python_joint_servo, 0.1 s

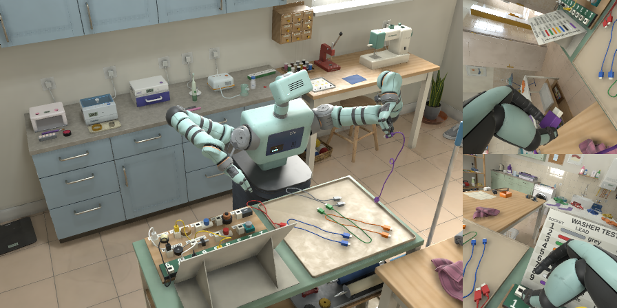R joints 56 130 -40 119 156 -47 29, 431 -334 246, 0 50 -86, 100 0 0, 16, tips 12 20 104, 13 59 105, 6 36 62. L joints 106 60 -29 83 124 -119 11, 564 202 422, 49 21 -85, -40 92 0, 4, tips 17 -28 104, 13 -52 106, 6 -38 52. Torso joints 187. Base. Camera 1702 -921 1320, -77 32 -55, 39 92 -2
right.servo_j([0.974, 2.271, -0.691, 2.082, 2.721, -0.821, 0.499])
right.gripper.move(0.016)
right.move_thumb(0.012, 0.020, 0.104)
right.move_index(0.013, 0.059, 0.105)
right.move_middle(0.006, 0.036, 0.062)
left.servo_j([1.849, 1.044, -0.505, 1.443, 2.157, -2.077, 0.195])
left.gripper.move(0.004)
left.move_thumb(0.017, -0.028, 0.104)
left.move_index(0.013, -0.052, 0.106)
left.move_middle(0.006, -0.038, 0.052)
torso.move(0.187)
base.move(0.000, 0.000, 0.000)

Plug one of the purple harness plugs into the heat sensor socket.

right.servo_j([0.973, 2.269, -0.692, 2.083, 2.719, -0.819, 0.498])
right.move_thumb(0.013, 0.020, 0.104)
right.move_index(0.012, 0.060, 0.106)
right.move_middle(0.006, 0.037, 0.062)
left.servo_j([2.022, 1.017, -0.572, 1.390, 2.152, -2.141, 0.261])
left.gripper.move(0.000)
left.move_thumb(0.016, -0.046, 0.096)
left.move_index(0.017, -0.031, 0.098)
